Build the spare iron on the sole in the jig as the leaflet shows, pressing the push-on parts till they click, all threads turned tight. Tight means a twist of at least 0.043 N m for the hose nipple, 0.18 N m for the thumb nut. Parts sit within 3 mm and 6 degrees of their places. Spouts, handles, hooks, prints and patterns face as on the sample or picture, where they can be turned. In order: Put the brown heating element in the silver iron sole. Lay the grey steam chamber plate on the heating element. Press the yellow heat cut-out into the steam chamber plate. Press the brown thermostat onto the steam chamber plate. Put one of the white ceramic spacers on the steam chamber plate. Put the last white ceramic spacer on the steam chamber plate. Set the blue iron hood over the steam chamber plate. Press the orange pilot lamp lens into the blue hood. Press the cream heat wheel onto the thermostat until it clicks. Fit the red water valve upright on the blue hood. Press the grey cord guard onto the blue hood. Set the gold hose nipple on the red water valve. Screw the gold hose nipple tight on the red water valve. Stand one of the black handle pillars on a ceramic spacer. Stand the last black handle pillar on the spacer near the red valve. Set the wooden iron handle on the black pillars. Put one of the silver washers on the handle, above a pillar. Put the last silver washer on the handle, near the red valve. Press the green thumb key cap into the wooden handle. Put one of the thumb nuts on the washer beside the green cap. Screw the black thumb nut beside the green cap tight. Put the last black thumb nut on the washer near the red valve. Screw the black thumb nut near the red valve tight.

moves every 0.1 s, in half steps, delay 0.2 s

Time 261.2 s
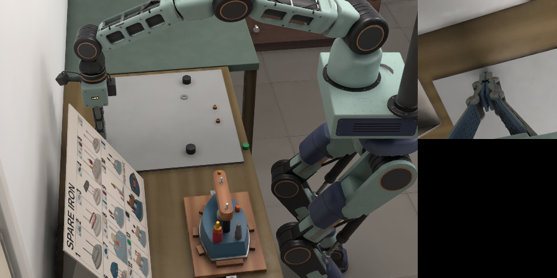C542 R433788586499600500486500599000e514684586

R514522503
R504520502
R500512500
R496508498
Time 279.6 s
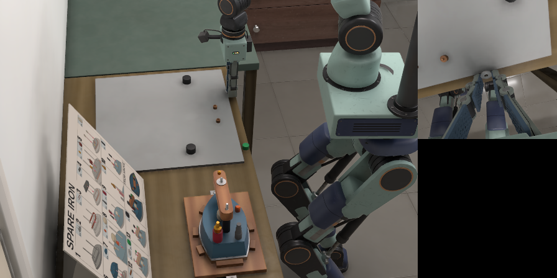C542 R517790640500600501484499599020e550642617

R498472440505470506500
R497476430505466506500
R497478426507464505500
R497478424507462505500
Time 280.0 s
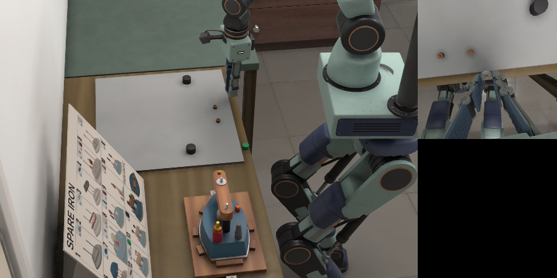C542 R516783628496600503465495594020e559637610

R497478424507462505500
R497478428507464505500
R497478428507464505500
R497478426506464503500
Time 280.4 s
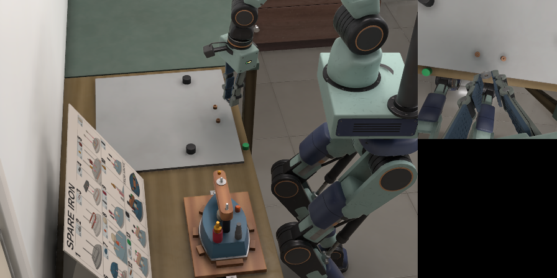C542 R516779612490599507441488580020e568634603

R497478424508464503500
R497480426508464503500
R497478424509462505500
R497478426510464503500
